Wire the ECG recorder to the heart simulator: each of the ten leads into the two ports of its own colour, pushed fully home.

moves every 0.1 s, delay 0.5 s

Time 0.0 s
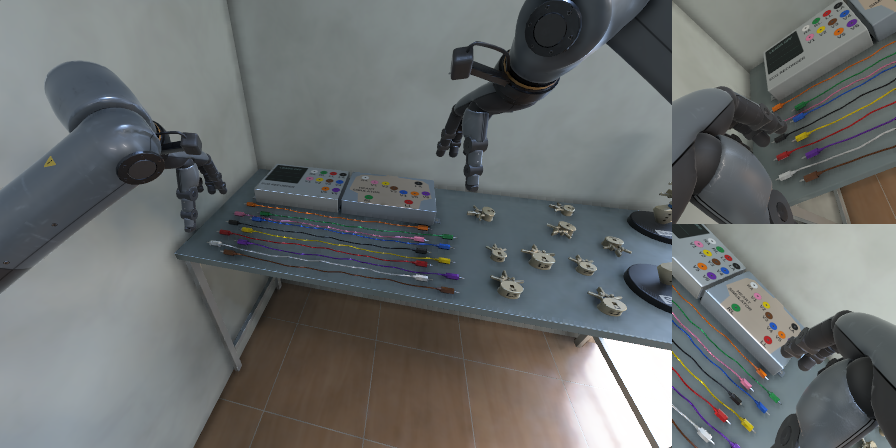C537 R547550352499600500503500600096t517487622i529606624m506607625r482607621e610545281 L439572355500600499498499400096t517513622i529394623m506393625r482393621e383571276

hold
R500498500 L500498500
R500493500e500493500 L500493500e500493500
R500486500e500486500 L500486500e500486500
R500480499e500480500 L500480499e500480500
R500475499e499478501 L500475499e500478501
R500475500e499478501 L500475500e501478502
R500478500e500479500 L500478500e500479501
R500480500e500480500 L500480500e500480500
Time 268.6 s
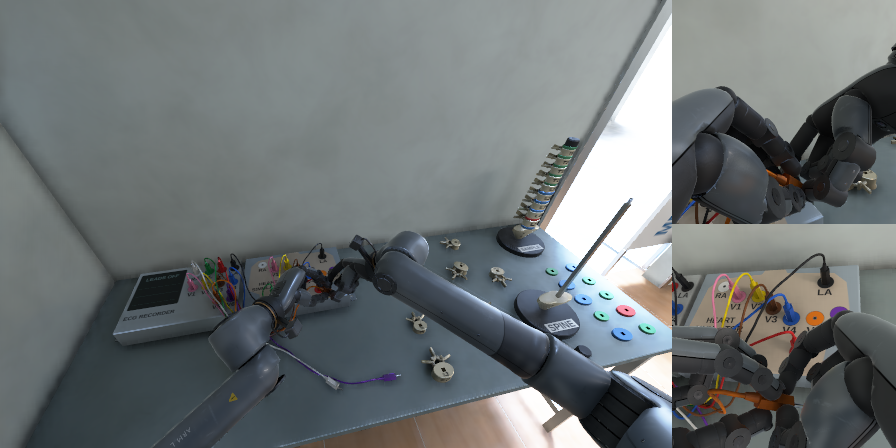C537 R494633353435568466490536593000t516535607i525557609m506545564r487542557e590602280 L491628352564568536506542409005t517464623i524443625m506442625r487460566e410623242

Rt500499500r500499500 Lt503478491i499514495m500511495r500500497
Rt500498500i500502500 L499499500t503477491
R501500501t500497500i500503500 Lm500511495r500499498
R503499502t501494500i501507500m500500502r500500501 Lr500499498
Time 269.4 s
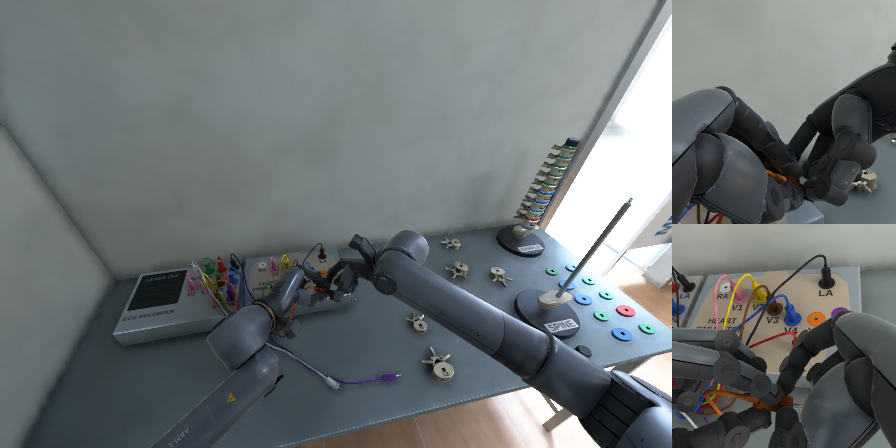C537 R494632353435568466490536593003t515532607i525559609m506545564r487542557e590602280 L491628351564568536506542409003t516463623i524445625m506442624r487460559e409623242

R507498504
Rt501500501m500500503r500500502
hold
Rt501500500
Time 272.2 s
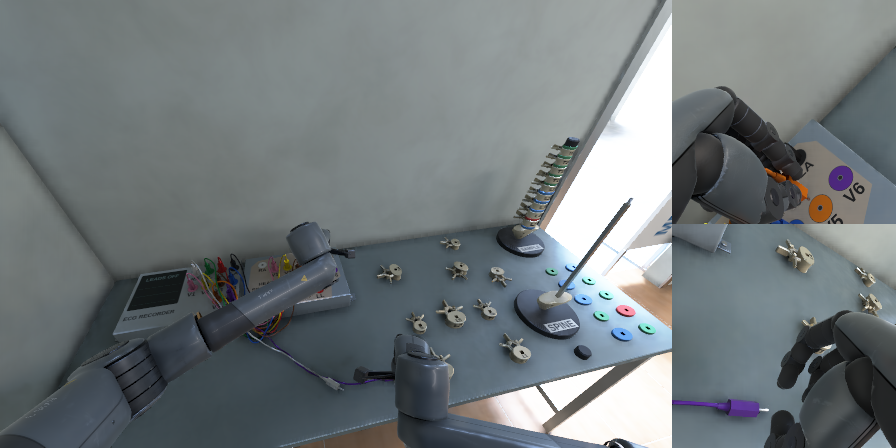C537 R533656321500600500529500596008t517529607i525563609m506544575r487540566e608601258 L489640389500599515497515401002t515462623i524445625m506443624r486457556e426603292

R499509503500498500500 L499508501
R499514504500496500500 L499511501
R499518504500494500500 L500510501
R499520504500494500500 L500508500
R499520503 L500506499
R499518502 L500506500
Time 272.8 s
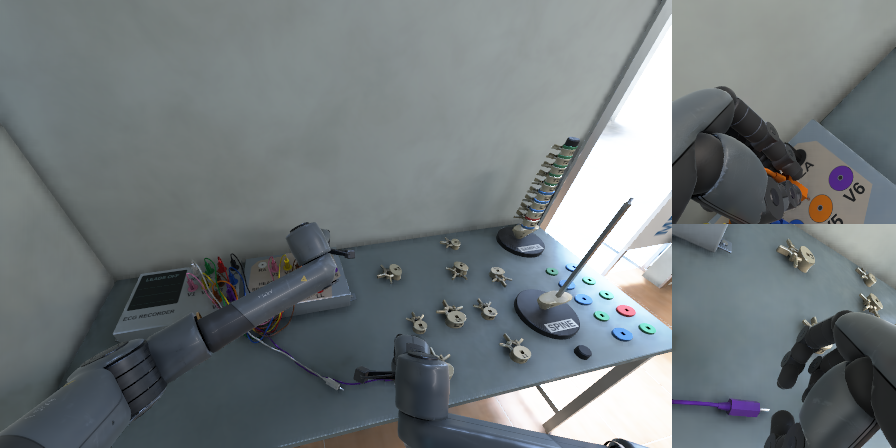C537 R533657321500600500528500596008t517529607i525563609m506544575r487540566e608601258 L489641389500599515497515401002t515462623i524445625m506443624r486457556e426603292

R500513500e497502501 L500506500
R500507500t500505500i500495500 L500506500
L500507500
R500502500i500495500 L500509500
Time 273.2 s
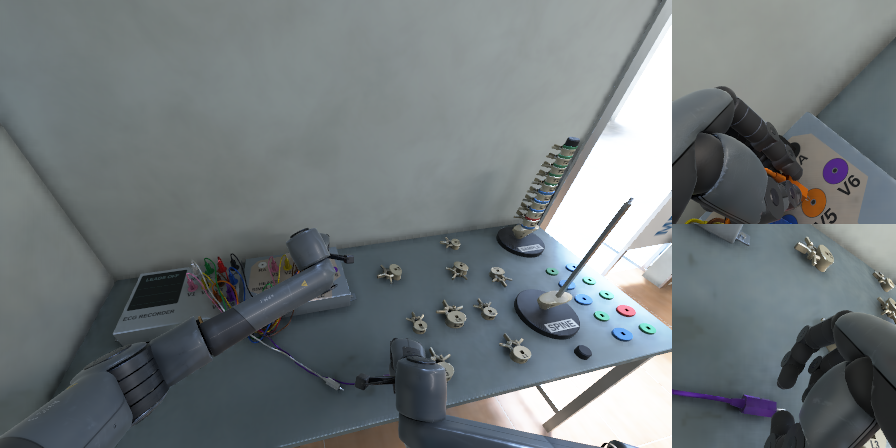C537 R532665323500600500521500598008t517529607i525563609m506544575r487540566e607603258 L488645389500599515498515401002t515462623i524445625m506443624r486457556e426604291

Rt500498500i500499500 L500512500
Rt501502499i500496498m500500498r500500499 L499514500
Rt501507497i499492496m500500497r500500497 L499515500
Rt501511495i499490494m500500497 L498517499e500502499
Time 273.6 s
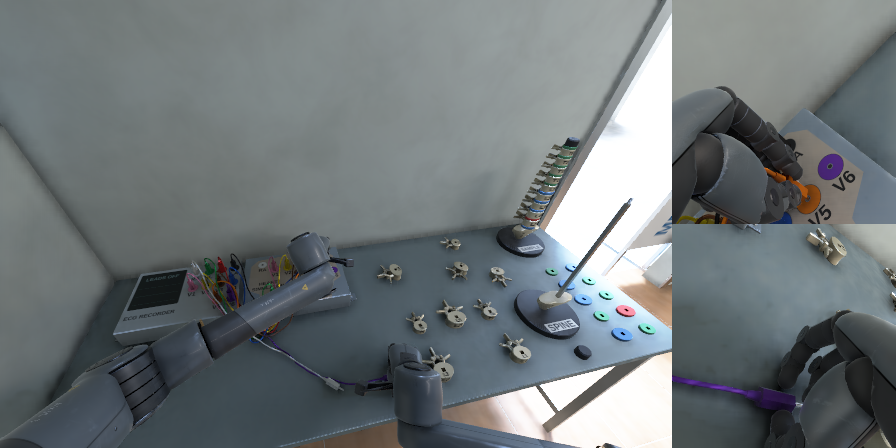C537 R532670324500600500521500598005t517531607i525561609m506544575r487540566e606603258 L489647390500599515497515401002t515462623i524445625m506443624r486457556e427605291

Rm500500497r500500497 L498520499e500502499
Rt502512495i499490495m500500497r500500497 L498521500
Ri499491496m500500497r500500497
Rm500500497r500500497
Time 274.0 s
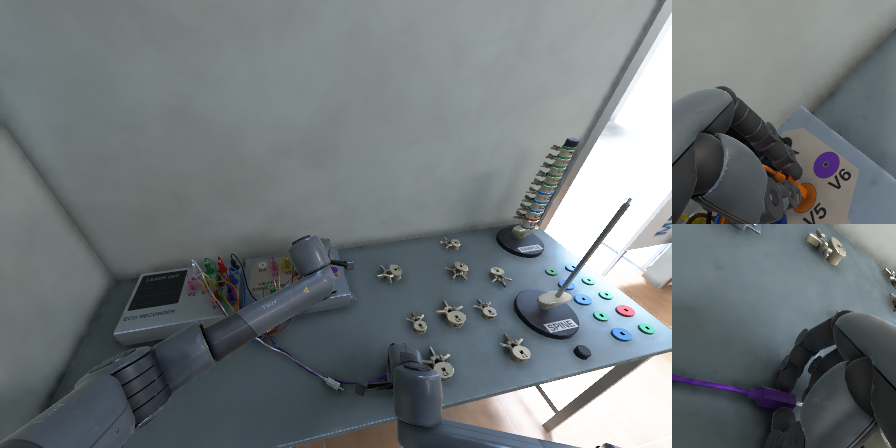C537 R532670324500600500521500598003t518532607i525559608m506544574r487540566e606603258 L489648390500599516497516401002t515462622i524445625m506442624r486457556e428605291

Rm500500497r500500497
hold
Rm500500497r500501498
hold
